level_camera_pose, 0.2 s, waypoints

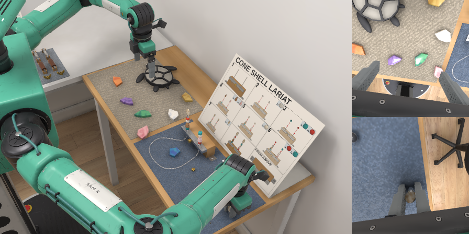R 176 1012 619, 0 100 0, 51 0 -86, 17. L -111 828 1119, 1 100 0, 51 0 -86, 110. Base. Camera 1025, 1 70 72, 100 -1 0
R544753405500600500551500414017 L472707530501600500551500414110 B500500500

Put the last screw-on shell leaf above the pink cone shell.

R544748405500600500551500414000
